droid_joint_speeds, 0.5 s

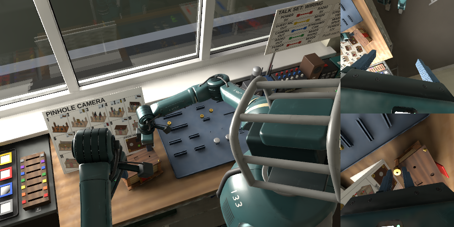R joints 57 47 -75 83 -111 78 -165, 490 -292 100, 0 0 -100, -34 94 0, 27. L joints 121 35 -79 93 -60 115 -112, 390 146 566, 0 0 -100, 0 100 0, 110. Torso joints 501. Base. Camera 171 393 1226, 19 -60 -77, -96 -28 -2

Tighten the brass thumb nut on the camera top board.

[0.00, 0.00, 0.00, 0.00, 0.00, 0.00, -0.01, 1.00, 0.00, 0.00, 0.00, 0.00, 0.00, 0.00, 0.00, 0.00, 0.000, 0.000, 0.000, 0.000]
